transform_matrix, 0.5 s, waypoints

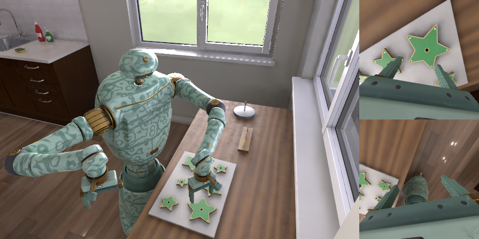R 364 -397 221, 0 -1 -100, -50 -86 1, 110. L 531 -56 73, 0 0 -100, -33 -94 0, 87. Base. Camera 955 -594 943, -58 58 -56, 72 69 -4
right matrix: 0.864 -0.503 -0.004 0.364 -0.503 -0.864 -0.006 -0.397 0.000 0.007 -1.000 0.221; gripper: 0.110
left matrix: 0.945 -0.328 -0.001 0.531 -0.328 -0.944 -0.004 -0.056 0.001 0.004 -1.000 0.073; gripper: 0.087
base: 0.000 0.000 0.000

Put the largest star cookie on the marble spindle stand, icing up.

right matrix: 0.864 -0.503 -0.003 0.364 -0.503 -0.864 -0.006 -0.396 0.000 0.007 -1.000 0.221
left matrix: 0.923 -0.386 0.007 0.536 -0.386 -0.923 -0.005 -0.073 0.009 0.002 -1.000 0.060
